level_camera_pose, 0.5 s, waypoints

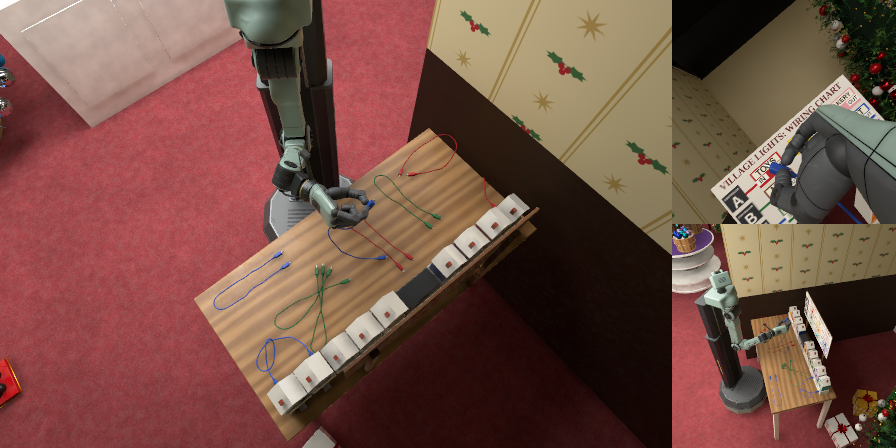R 48 1020 468, 100 6 -1, 1 -26 -97, 0, tips 22 41 129, 24 68 131, 8 54 75, -13 52 67. Base. Camera 1485, -4 92 38, 100 4 0
R512755367600506499501474403000t500500500i500500500m500500500r500500500 B500500500

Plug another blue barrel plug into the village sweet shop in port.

R513724364595469507500475403000t503518491i504483489r500499500
